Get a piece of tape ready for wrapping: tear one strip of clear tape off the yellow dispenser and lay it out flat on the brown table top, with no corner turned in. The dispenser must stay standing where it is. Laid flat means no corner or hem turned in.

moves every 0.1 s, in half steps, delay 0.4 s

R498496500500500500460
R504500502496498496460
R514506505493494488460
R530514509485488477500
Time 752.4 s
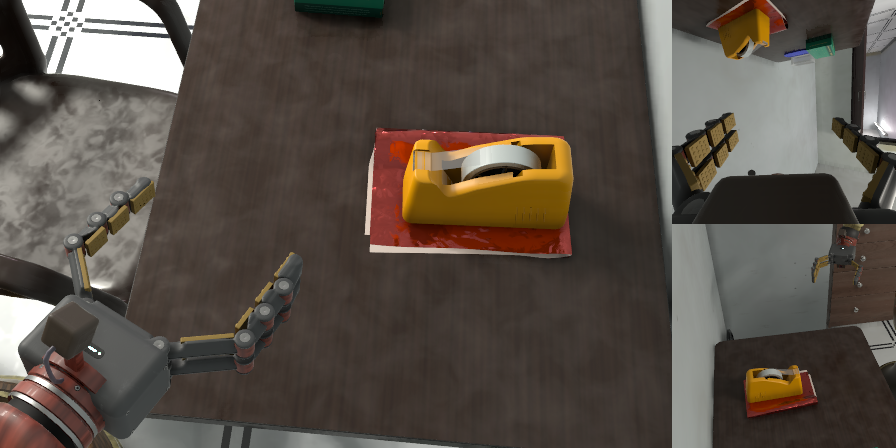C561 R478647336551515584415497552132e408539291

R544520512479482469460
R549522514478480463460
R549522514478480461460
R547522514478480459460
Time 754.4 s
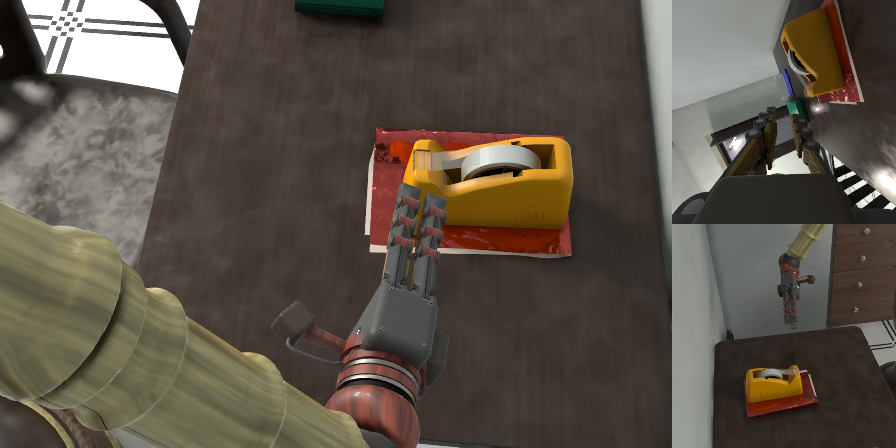C561 R520672352519526595473594480022e439572299

R521522519491486470500
R510512508495492482500
R504500502
hold
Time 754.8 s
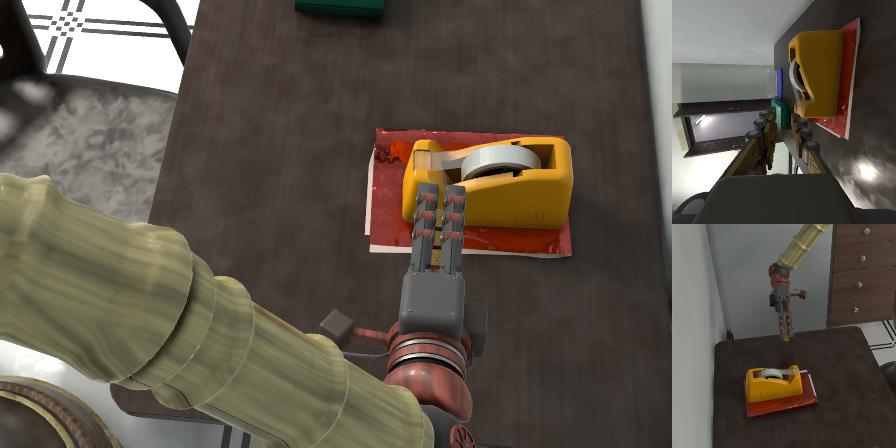C561 R527679358513530594506595469022e444582302

hold
hold
hold
hold
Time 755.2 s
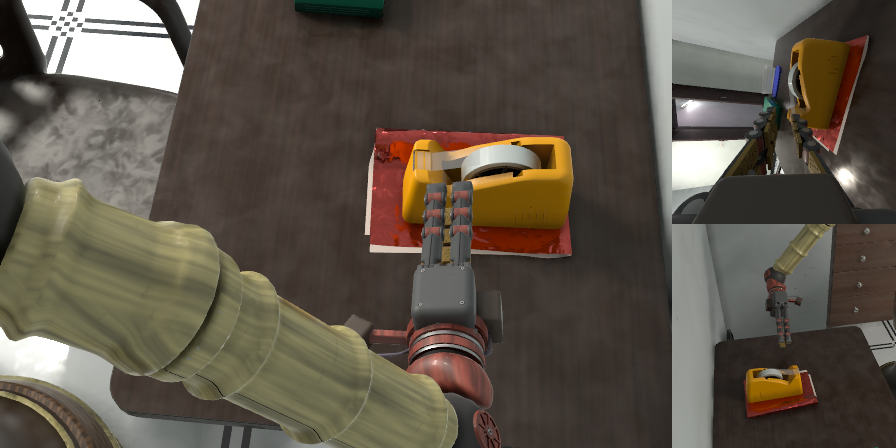C561 R530682360511532594518592467022e446587304

R496494498
R494492496
hold
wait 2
R500504510
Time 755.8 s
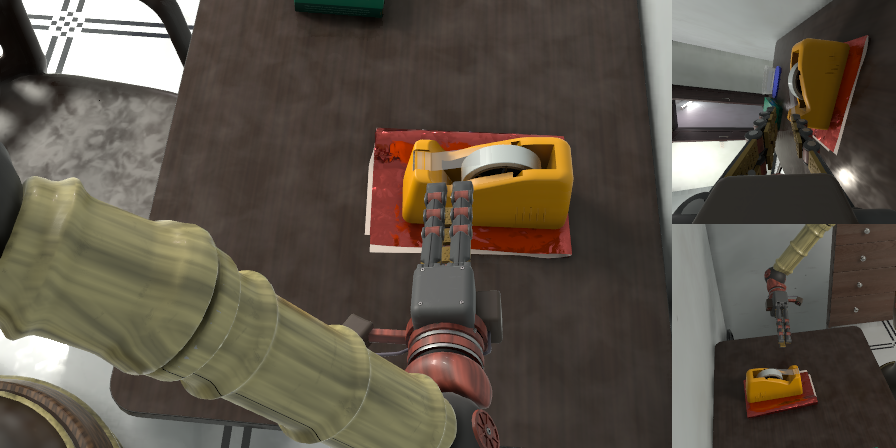C561 R529682360512532594518593466022e446587304

R501514524
R502526540
R504530548500498500500
R504530552
R504526552
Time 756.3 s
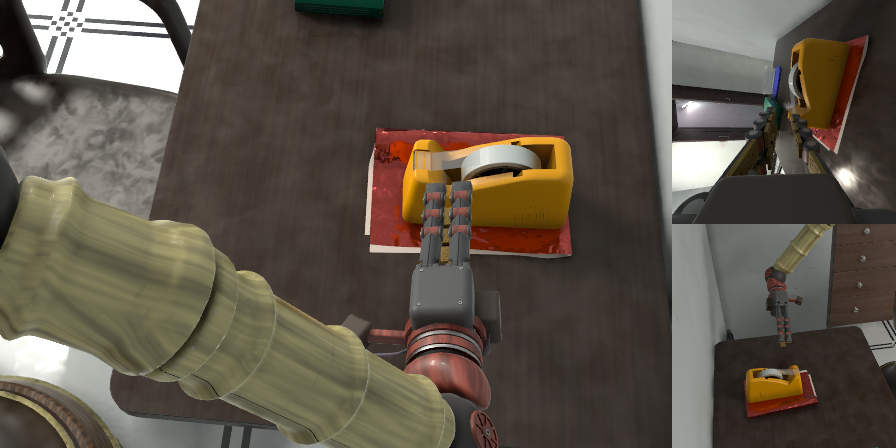C561 R529682360512532594518593466022e446586304

R502520548
R502512544
R502508536
R501506530
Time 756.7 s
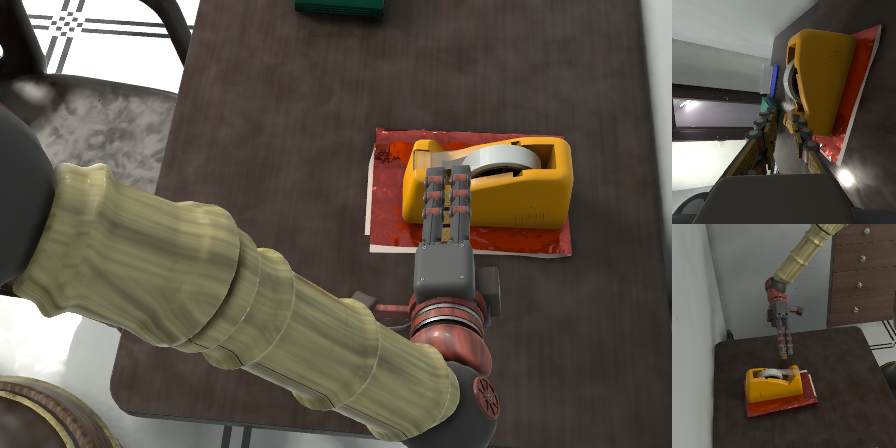C561 R531689370510532594518593467022e449592310

R501504522
R499502516
R498500508
hold
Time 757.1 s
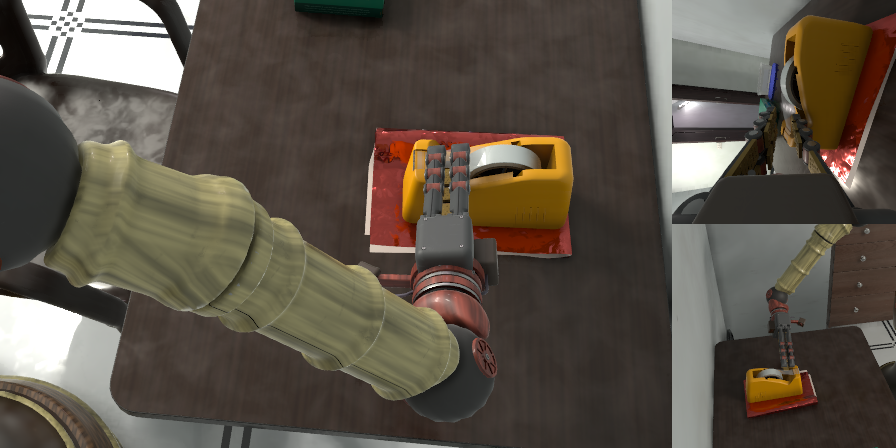C561 R532693380511532594518593467022e450596315

hold
R498496498500500498478
hold
hold
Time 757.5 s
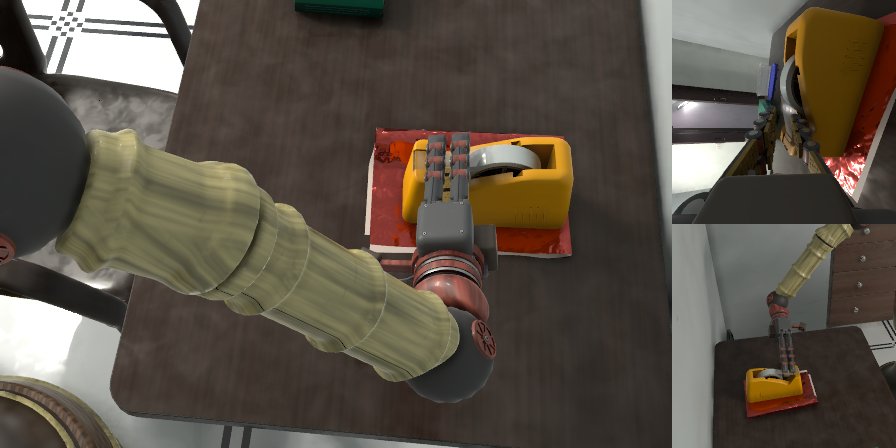C561 R532694384511532594518593467022e450597317

hold
hold
hold
hold
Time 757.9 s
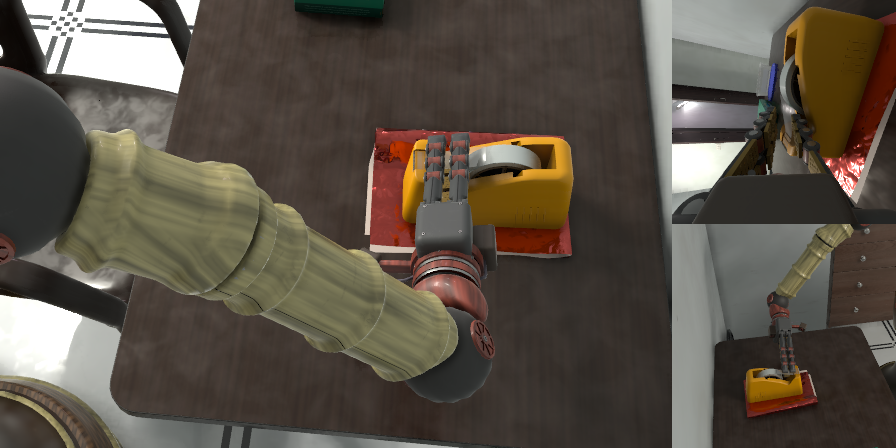C561 R532694384511532594518592467022e450597317

R498494500
R498492500
R498482498500500504500
R498472498500500508500
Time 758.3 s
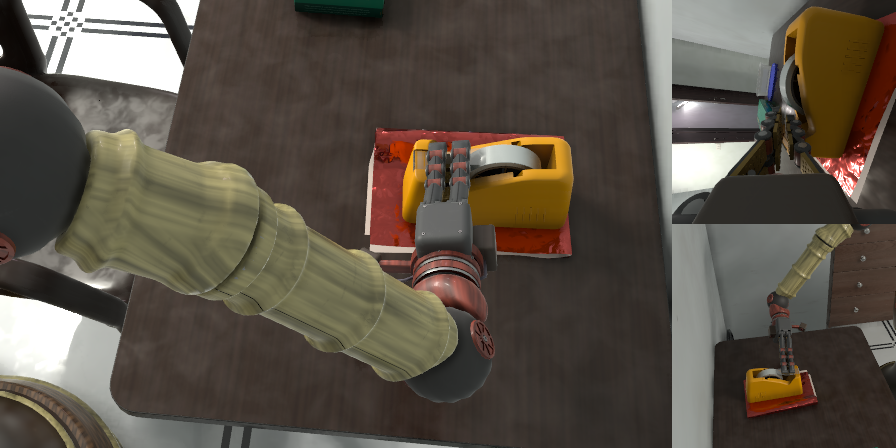C561 R532694384511532594518592467002e450597317

R500464498502500508500
R502464498502500508500
R506464498502500510500
R508468498500500510500
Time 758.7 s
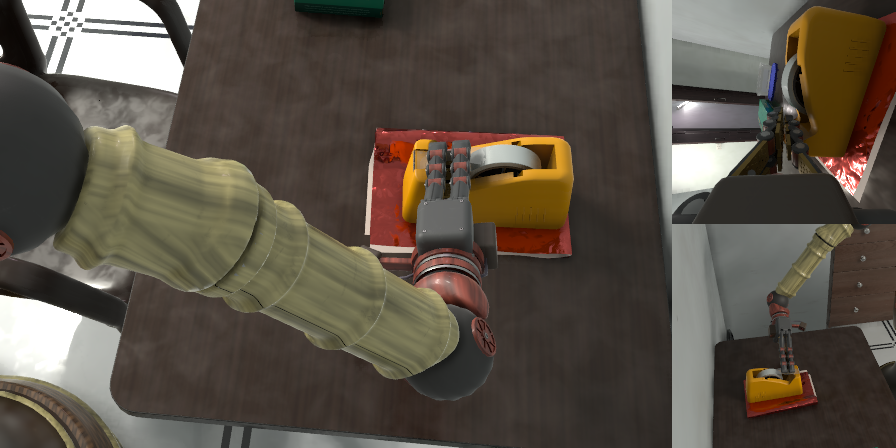C561 R532693384510532594517593466001e450596317

R506478498500500508500
hold
hold
hold
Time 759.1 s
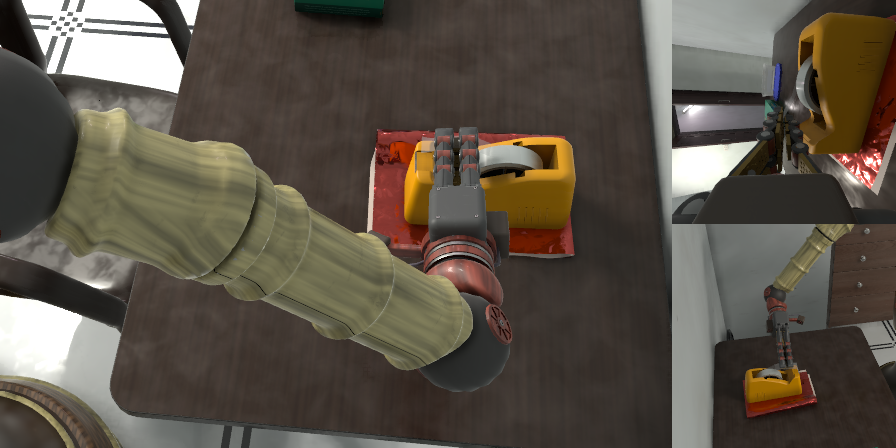C561 R533686384508532594510594467001e450593317

hold
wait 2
R482494499502500502500
R464490500502500508500
R444488501501500514500
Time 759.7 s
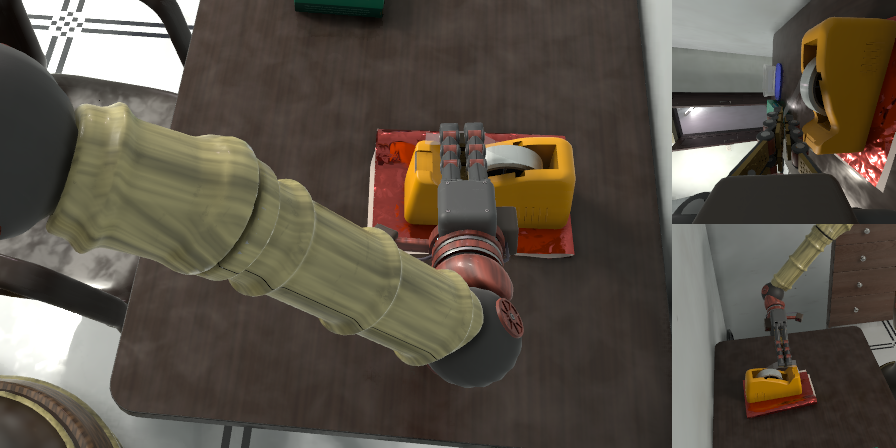C561 R534685383508533594508594467001e450592317

R430484503501500516500
R422486502501498518500
R422490502501498518500
R430504501500498508500
R440520501500498494500
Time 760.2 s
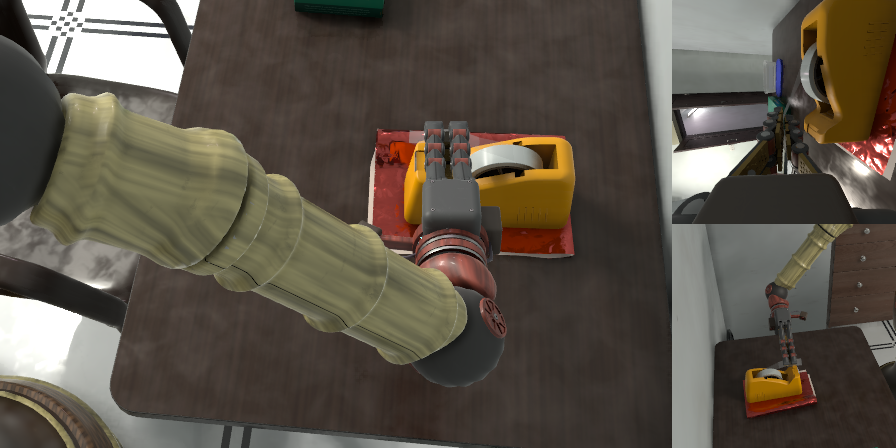C561 R528684384506532594503594467001e448588317

R458536500499498478500
R474546499499498468500
R488546499500498464500
R494546498497500468500
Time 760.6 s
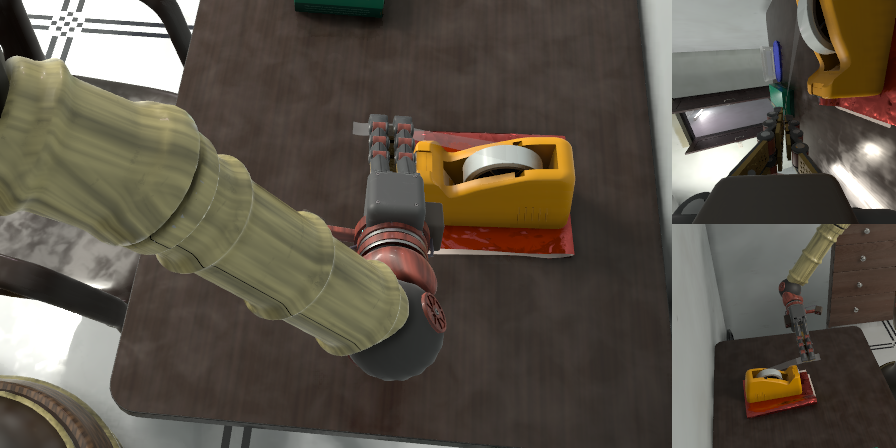C561 R513683385503533594494594468001e443580318

R498540498497500472500
R500536498499500476500
R504534498499500478500
R508532496499500480500
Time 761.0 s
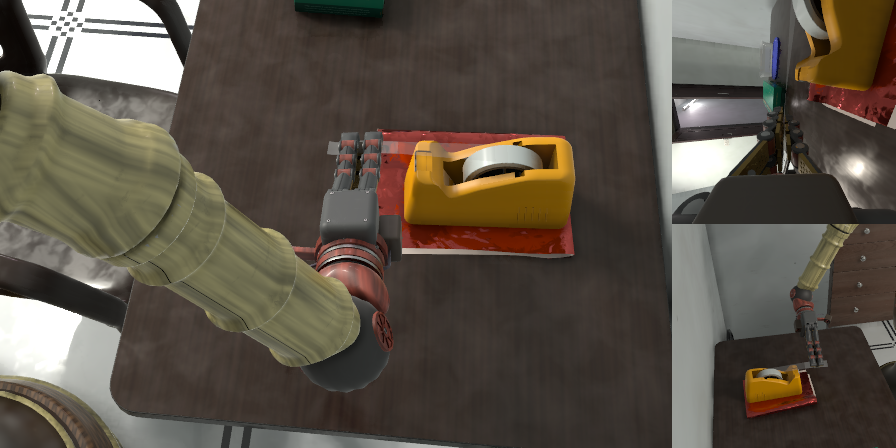C561 R508692385509532594513594467001e442583318

R506524498499500484500
R504516498501500488500
R502506498
hold
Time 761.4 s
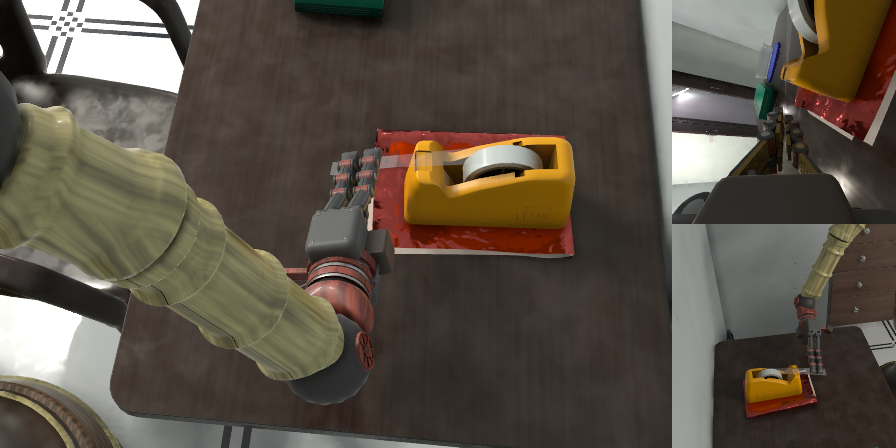C561 R508701385514531594529590466001e443590318

hold
R498496498498502498500
hold
hold
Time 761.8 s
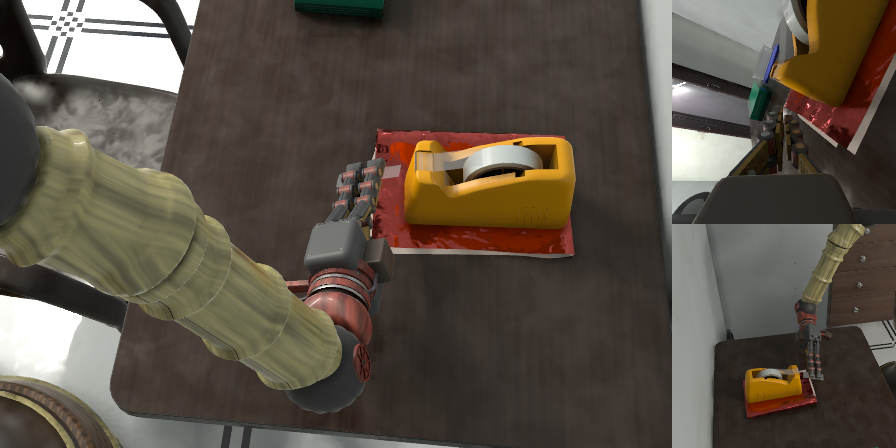C561 R509705385516530594537587466001e443595318

hold
R496496498502502510500
R494494500503506522500
R490494500504510536500
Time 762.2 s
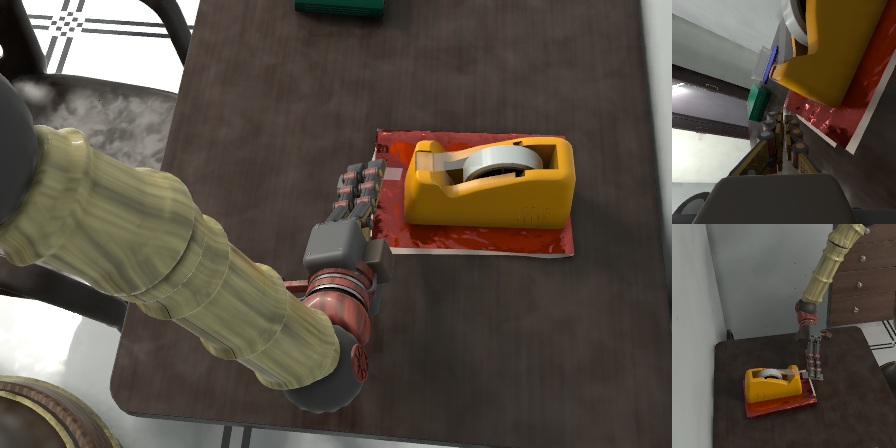C561 R510705385518530594537586465001e443594318

R488494499506512546540
R488494499506512552540
R488494499506512552540
R488494499506514552540
